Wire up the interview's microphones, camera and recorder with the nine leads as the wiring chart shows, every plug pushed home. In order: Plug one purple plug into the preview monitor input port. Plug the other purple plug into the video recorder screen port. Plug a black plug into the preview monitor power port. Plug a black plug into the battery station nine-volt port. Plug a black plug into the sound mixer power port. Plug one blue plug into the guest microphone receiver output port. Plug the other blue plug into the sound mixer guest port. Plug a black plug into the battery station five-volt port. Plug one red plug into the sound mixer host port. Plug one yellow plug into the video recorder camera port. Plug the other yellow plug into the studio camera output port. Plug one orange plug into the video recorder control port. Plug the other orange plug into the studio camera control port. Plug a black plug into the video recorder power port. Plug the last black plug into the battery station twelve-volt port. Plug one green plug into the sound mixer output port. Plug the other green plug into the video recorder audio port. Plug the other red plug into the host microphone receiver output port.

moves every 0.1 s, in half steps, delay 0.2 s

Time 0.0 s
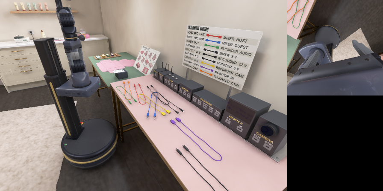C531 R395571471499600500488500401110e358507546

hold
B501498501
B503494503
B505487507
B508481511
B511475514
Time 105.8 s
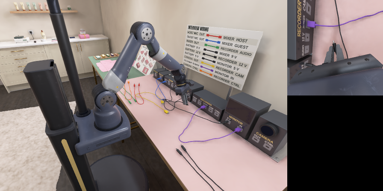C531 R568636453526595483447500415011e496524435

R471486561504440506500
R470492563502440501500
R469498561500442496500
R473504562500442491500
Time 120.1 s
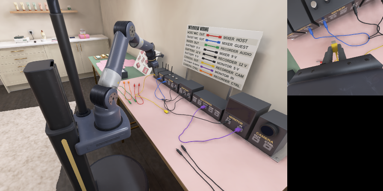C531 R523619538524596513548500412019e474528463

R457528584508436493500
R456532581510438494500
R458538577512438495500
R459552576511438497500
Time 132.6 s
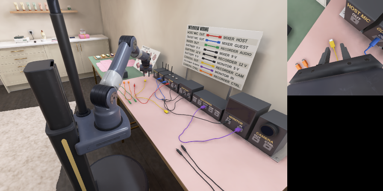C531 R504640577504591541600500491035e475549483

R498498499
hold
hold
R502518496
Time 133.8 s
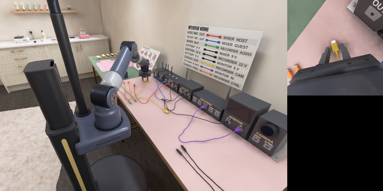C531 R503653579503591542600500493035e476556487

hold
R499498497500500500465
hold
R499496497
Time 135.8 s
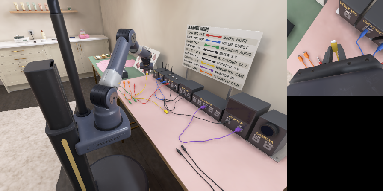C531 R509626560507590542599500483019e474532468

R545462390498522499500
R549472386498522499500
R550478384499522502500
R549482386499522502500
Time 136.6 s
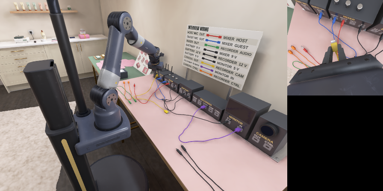C531 R529614512520591538588500453019e472514438

R556504390500522500500
R560512387498522499500
R561516390498522499500
R560518391498522499500
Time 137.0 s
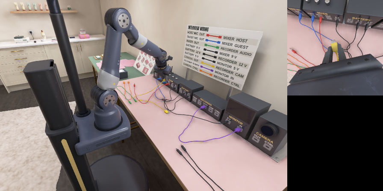C531 R541615488525591534580501440019e472511428

R560516391498522499500
R560518391498522499500
R562520392498520499500
R564522391500520500500
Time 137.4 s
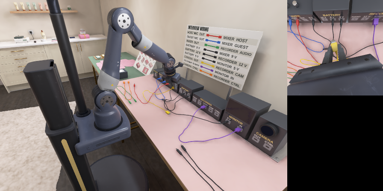C531 R554619465530591529569500427019e477511423

R567526395500522500500
R571534401498522499500
R576540409498522499500
R584550424498520499500
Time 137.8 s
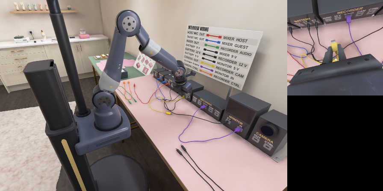C531 R568624442534591524557501418019e486515417

R587556443498516499500
R586558472500510500500
R581552496
R563540509
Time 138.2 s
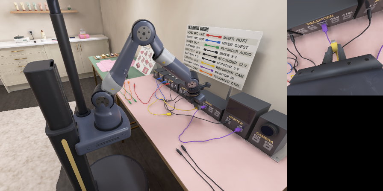C531 R586636430536591520547501412019e504525414

R540526514
R519512512
R506502505
hold
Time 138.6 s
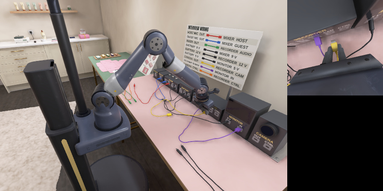C531 R596642432536591520546501411019e512533416

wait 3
R497498501
hold
R497498501
hold
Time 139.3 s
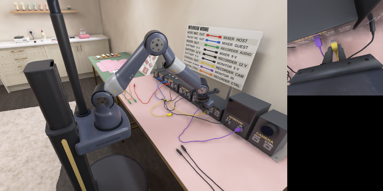C531 R596642432537591520546501411019e512533416

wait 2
R504498505
R510498507498502499500
R512500508
R512498508500500500500
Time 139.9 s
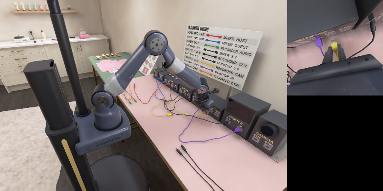C531 R597642433537591520546500411019e513533417

R514498507
R514498507
R514500507
R514498507
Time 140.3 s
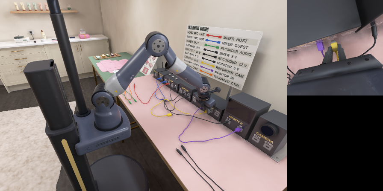C531 R600642435537591519546500411019e515535417

R512496508
R512496508
hold
hold
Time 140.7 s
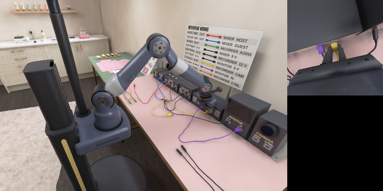C531 R602643436536592518546500411019e516537418

hold
hold
R500498500
R495498497
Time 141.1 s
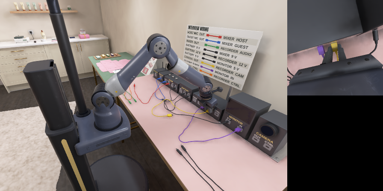C531 R602643436536592518546500411019e516537418

R493498496
hold
hold
hold
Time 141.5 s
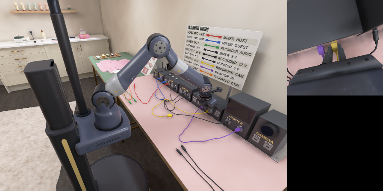C531 R602643436537591519546500411019e515536418

hold
hold
hold
hold
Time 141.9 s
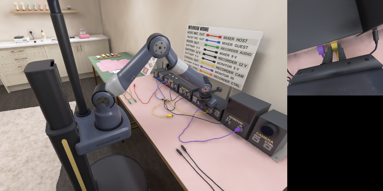C531 R602643436537591519546500411019e515536418

R498498499500500500500
hold
hold
hold
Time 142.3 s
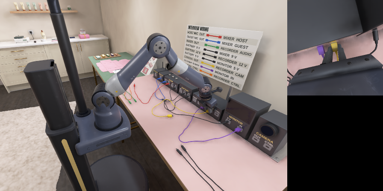C531 R602643436537591519546500411019e515536418

R498498499500500500516
hold
hold
hold
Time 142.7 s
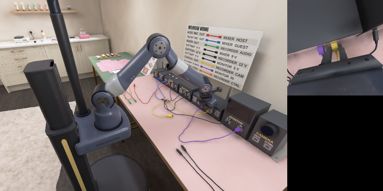C531 R602643436537591519546500411033e515536418

hold
R493490496
R484478492
R468460488
R453446487
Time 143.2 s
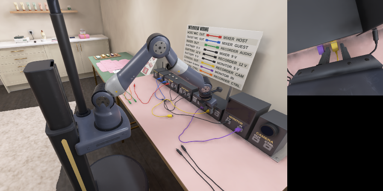C531 R602642435537591519546500411035e514535417

R430448491502506496500
R403462496504516493500
R385480502504522488500
R380496506505522485500
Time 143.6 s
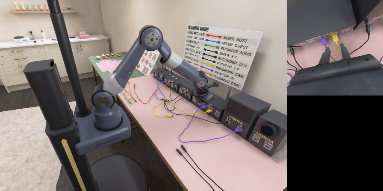C531 R589632434540590519543500410035e500522416

R379510508505520485500
R383520505504518488500
R390530504504514493500
R398538506503512495500
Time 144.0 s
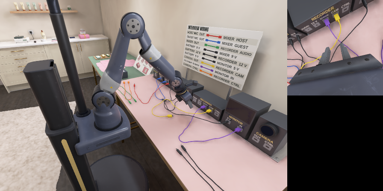C531 R564632435552584515528499404035e483514418

R421538505
R443530502499502502500
R468518502500500504500
R487508500
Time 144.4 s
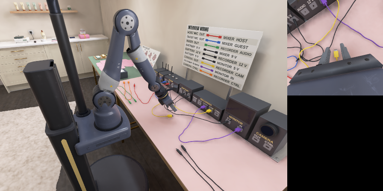C531 R544639436556582512521500402035e481513421

hold
hold
hold
hold
